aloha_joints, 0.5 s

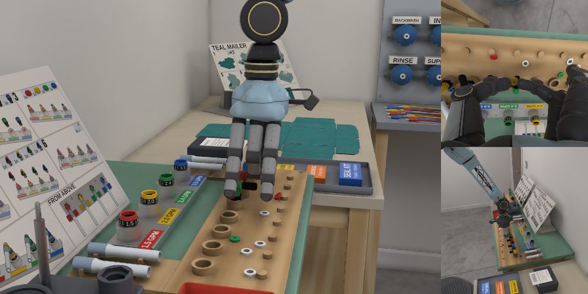R joints 28 42 12 112 -11 27 -78, 643 -183 66, 2 5 -100, 36 93 5, 10, tips 0 -19 158, 30 108 170, 0 15 160, -30 108 170. Torso joints 602. Camera 844 692 375, -14 -95 -28, -99 15 0
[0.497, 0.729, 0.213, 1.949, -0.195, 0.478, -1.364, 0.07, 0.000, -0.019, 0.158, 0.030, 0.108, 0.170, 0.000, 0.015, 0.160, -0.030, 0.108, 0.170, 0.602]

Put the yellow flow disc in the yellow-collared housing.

[0.425, 0.841, 0.226, 1.639, -0.185, 0.679, -1.329, 0.00, 0.000, -0.015, 0.156, 0.030, 0.097, 0.175, 0.000, 0.010, 0.157, -0.030, 0.108, 0.170, 0.602]
